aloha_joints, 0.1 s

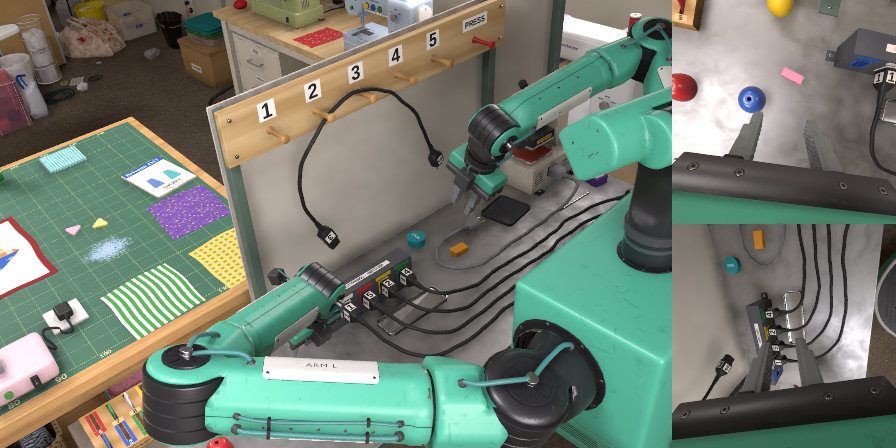R joints 118 44 -107 127 -93 79 -7, 507 -163 322, 35 -3 -94, -94 1 -35, 26. L joints 108 52 -122 122 -113 62 -104, 557 239 180, 38 -1 -92, -3 -100 0, 48. Torso joints 674. Base. Camera -234 718 1127, 65 -48 -59, -65 -75 -10
[1.886, 0.900, -2.129, 2.134, -1.978, 1.076, -1.822, 0.43, 2.058, 0.767, -1.861, 2.216, -1.619, 1.380, -0.125, 0.24, 0.674, 0.000, 0.000, 0.000]

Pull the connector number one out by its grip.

[1.838, 0.770, -2.098, 2.089, -2.020, 1.082, -1.711, 0.43, 1.979, 0.782, -1.914, 2.235, -1.663, 1.334, -0.132, 0.24, 0.674, 0.000, 0.000, 0.000]
